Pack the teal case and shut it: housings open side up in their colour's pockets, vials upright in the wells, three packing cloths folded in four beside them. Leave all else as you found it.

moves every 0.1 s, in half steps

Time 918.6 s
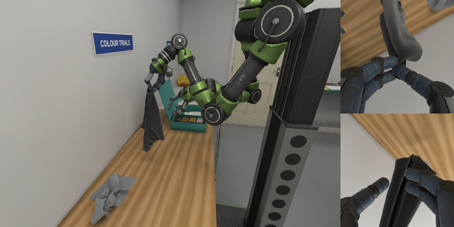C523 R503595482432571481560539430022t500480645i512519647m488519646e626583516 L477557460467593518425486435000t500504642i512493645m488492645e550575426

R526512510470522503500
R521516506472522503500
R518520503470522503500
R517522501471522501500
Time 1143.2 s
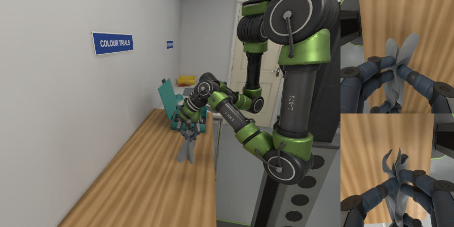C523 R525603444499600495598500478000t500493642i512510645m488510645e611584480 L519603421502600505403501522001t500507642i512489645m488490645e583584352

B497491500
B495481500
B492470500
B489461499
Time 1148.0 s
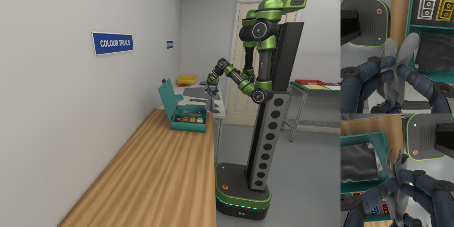C523 R589603609499600495597500477000t500493642i512510645m488510645e676584644 L583603586502600505403501523001t500507642i512489645m488490645e646584517

hold
hold
hold
hold
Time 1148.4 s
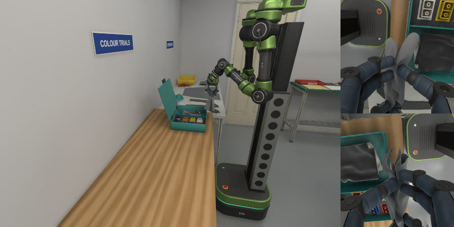C523 R589603609499600495597500477000t500493642i512510645m488510645e676584644 L583603586502600505403501523001t500507642i512489645m488490645e646584517

hold
hold
R513504500 L515504500
R526510502 L526510502
R539518504 L541518504500498500500
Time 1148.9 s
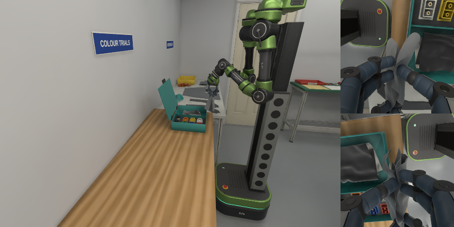C523 R589604609499600495597500477000t500493642i512510645m488510645e677583645 L584604586502600505403501523001t500507642i512489645m488490645e646584515

R544526507500498500500 L547526504
R540534506 L544534505
R530538507500498500500 L531538505501498502500
R512546505 L512546505
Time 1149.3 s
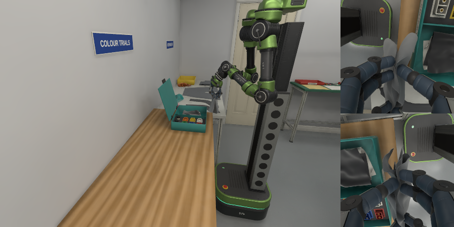C523 R597609610499600495597500478000t500493642i512510645m488510645e685581650 L591609587501600505403500522001t500507642i512489645m488490645e648583510

R497552505 L497550503
R484550503 L484550503
R477542505 L476542503
R468528506 L468528506500500500500
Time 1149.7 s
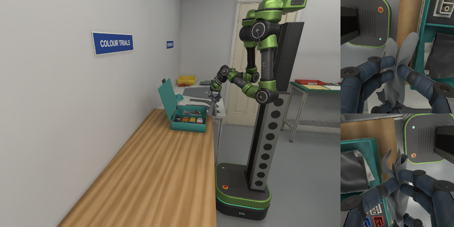C523 R595618611499600495598500478000t500493642i512510645m488510645e686581650 L590618588501600505402500522001t500507642i512489645m488490645e648582509

R461518508 L461518508
R451510511 L453510511
R445506513 L445506511
R441504513 L443506512
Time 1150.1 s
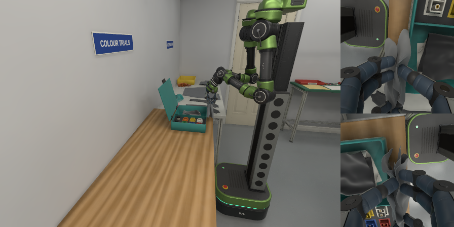C523 R587620613499600495598499478000t500493642i512510645m488510645e682582645 L582620590501600505402500522001t500507642i512489645m488490645e647583514

R441506513 L441506513
R443508512 L445508511500500500500
R447510511500500500500 L447510511499500498500
R449514512499500498500 L449512510
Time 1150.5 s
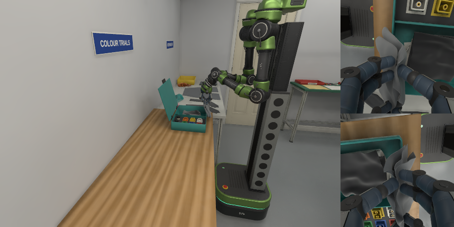C523 R577622615499600494598499478000t500493642i512510645m488510645e674584641 L572622592502600505402501522001t500507642i512489645m488490645e643585522

R451518511499500496500 L449516512499500496500
R451520511 L451520511
R451520509499500496500 L451522511499500496500
R453522511 L452522509
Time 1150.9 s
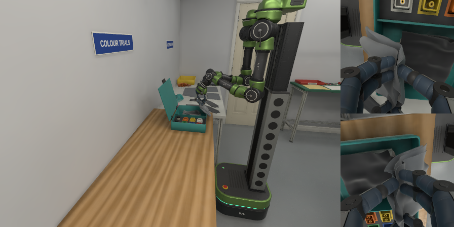C523 R568625617502600494598497478000t500493642i512510645m488510645e666585638 L563625594504600504403503522001t500507642i512489645m488490645e638585528

R453522511501500496500 L452522509499500496500
R455524510501500496500 L454524508499500496500
R453524511501500496500 L453524511501500496500
R455526510498500494500 L455526510500500494500
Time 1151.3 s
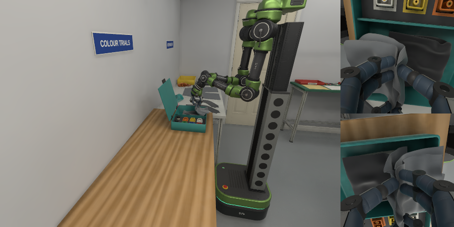C523 R561629619505600494597494478000t500493642i512511645m488510645e658585636 L556629596507600504403506522001t500507642i512489645m488490645e632585533

R454526508498500494500 L455526510500500494500
R455528510498500494500 L455528510498500494500
R455530510498500494500 L456530508498500494500
R457530510498500494500 L456530508498500494500
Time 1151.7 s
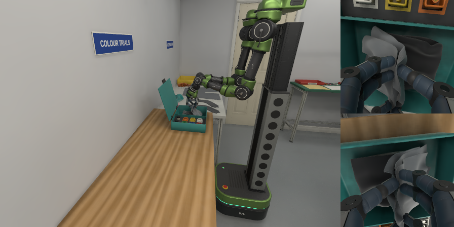C523 R553634620509599493597490478000t500494642i512511645m488510645e649584634 L548634597511599503403510522001t500507642i512489645m488490645e625584538

R457530510498500494500 L459530509498500494500
R459530509498500494500 L459530509498500494500
R459532509 L461532508
R461534508499500496500 L459534509499500496500
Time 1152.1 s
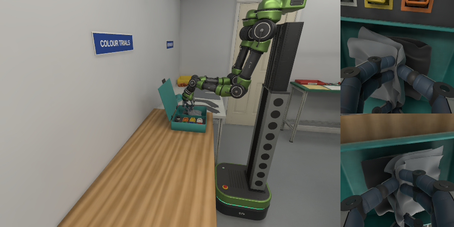C523 R544640622513599491597486479000t500494642i512511645m488510645e640583634 L539640599515599502404515522001t500507642i512489645m488490645e618582543

R463534508501500496500 L461534508501498496500
R468530506501500496500 L468530506501500496500
R477522505 L477522505
R487512504 L486512502499500498500
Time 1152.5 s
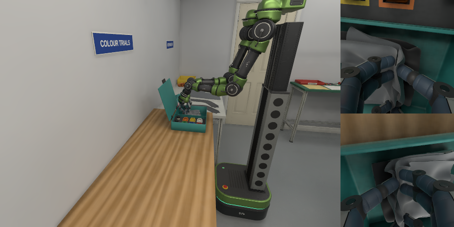C523 R539645623516598491596483479000t500494642i512511645m488510645e633581633 L534645601518598502404517522001t500507642i512489645m488490645e611580547

R496504501
hold
L504500499501500502500
hold
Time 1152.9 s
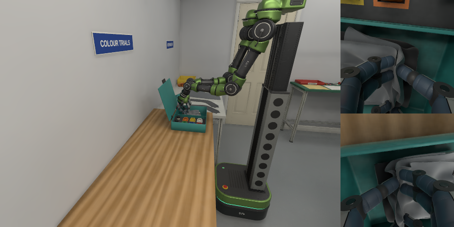C523 R538647624515598491596483479000t500494642i512511645m488510645e632580633 L532646601518598501404518521001t500507642i512489645m488490645e610579547

hold
hold
R498502501 L500500500501500502500
R496504501501500502500 L498502501501500504500
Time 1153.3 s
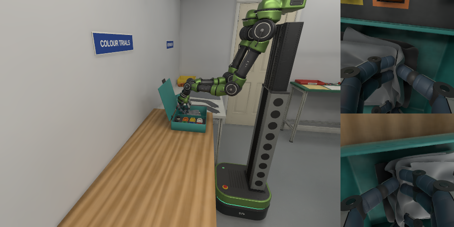C523 R537647624515598491596483479000t500494642i512511645m488510645e632580633 L532647601518598502404517522001t500507642i512489645m488490645e610579547

R496504501501500504500 L496504501502500506500
R496504501500500506500 L496506501
L498504501499500504500
hold
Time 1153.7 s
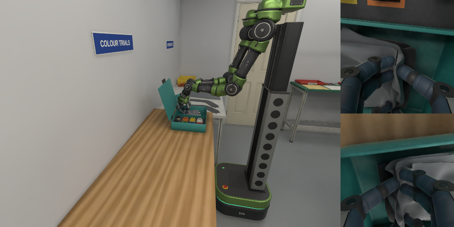C523 R536648624513599491597486479000t500494642i512511645m488510645e632580633 L531648601515599502403514522001t500507642i512489645m488490645e611580547

R500500500501500502500
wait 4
Rt500512494i500489495m500489495 Lt500489495i500510496m500511495
Rt500503499i500496498m500496498 Lt500497499i500504499m500504498
Rt500492502i500504500m500504500 Lt500508503i500497501m500496501
Rt500488503i500507501m500507501 Lt500511503i500494501m500493501
